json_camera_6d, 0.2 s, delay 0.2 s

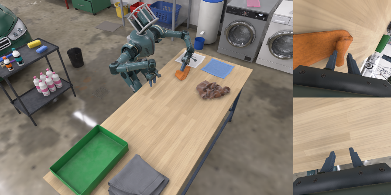R 53 -120 1857, 5 72 69, -59 58 -56, 42. L 347 -272 2122, -38 92 9, -45 -10 -89, 29. Base. Camera 1350, -4 -72 -69
{"right": {"position": [0.053, -0.120, 1.857], "rotation": [0.807, 0.380, -0.452, -0.588, 0.582, -0.561], "gripper": 0.042}, "left": {"position": [0.347, -0.272, 2.122], "rotation": [0.808, 0.380, -0.450, -0.447, -0.102, -0.889], "gripper": 0.029}, "base": [0.000, 0.000, 0.000]}

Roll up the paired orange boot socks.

{"right": {"position": [0.052, -0.120, 1.857], "rotation": [0.807, 0.380, -0.452, -0.588, 0.582, -0.561], "gripper": 0.042}, "left": {"position": [0.350, -0.288, 2.112], "rotation": [0.803, 0.386, -0.454, -0.505, 0.038, -0.862], "gripper": 0.039}, "base": [0.000, 0.000, 0.000]}
